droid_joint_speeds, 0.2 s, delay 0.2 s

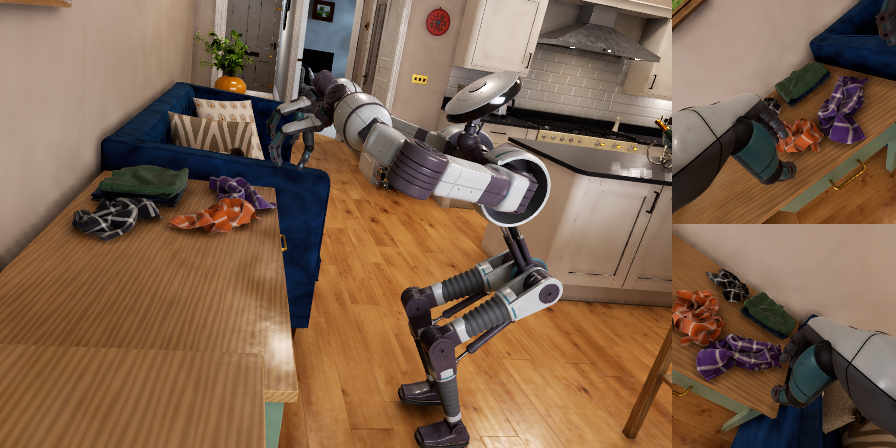R joints 129 66 -71 115 69 -80 48, 748 -312 1050, 9 1 -100, 100 1 9, 45, tips 21 25 153, 30 91 155, 6 91 154. L joints 138 35 -83 112 66 -83 68, 744 -4 1042, 8 -1 -100, -98 17 -8, 46, tips 21 -25 153, 30 -91 154, 6 -91 154. Torso joints 281. Base. Camera 899 1530 1436, -20 -91 -35, -98 15 15

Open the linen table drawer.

[0.02, 0.02, 0.02, 0.05, 0.01, -0.02, 0.02, 0.62, 0.000, 0.000, 0.000, 0.000, 0.000, 0.000, 0.000, 0.000, 0.000, 0.02, 0.02, 0.01, 0.06, 0.01, -0.02, 0.03, 0.61, 0.000, 0.000, 0.000, 0.000, 0.000, 0.000, 0.000, 0.000, 0.000, 0.000, 0.002, -0.001, 0.00]
